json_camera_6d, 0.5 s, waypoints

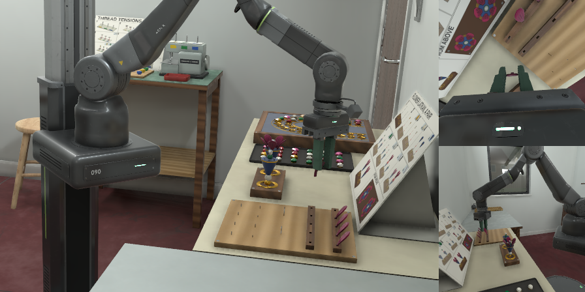R 244 42 1483, -5 97 25, -79 12 -60, 23. Base. Camera 538, 6 -96 -27
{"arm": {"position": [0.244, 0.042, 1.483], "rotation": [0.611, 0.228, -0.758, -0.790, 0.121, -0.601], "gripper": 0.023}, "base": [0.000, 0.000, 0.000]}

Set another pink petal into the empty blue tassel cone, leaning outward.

{"arm": {"position": [0.194, 0.010, 1.513], "rotation": [-0.070, 0.228, -0.971, -0.996, -0.077, 0.054], "gripper": 0.018}, "base": [0.000, 0.000, 0.000]}
